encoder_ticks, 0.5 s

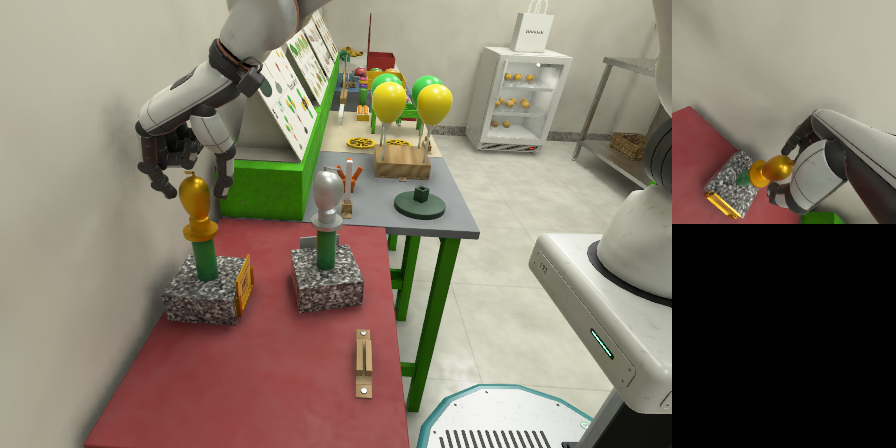R joints 8 25 92 -9 28 -19, 759 -95 234, 1 -16 -99, 100 4 0, 34, tips 21 28 176, 22 105 178, 9 61 104, -14 57 92, -30 56 83. Torso joints 536. Base. Camera 553 452 506, -3 -85 -52, -100 1 4
2141,2335,3097,1941,2371,1832,34,21,28,176,22,105,178,9,61,104,-14,57,92,-30,56,83,536,0,0,2048

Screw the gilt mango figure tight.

2204,2365,3053,2301,2490,1197,34,21,28,176,22,105,178,9,62,104,-14,57,93,-30,56,83,536,0,0,2048
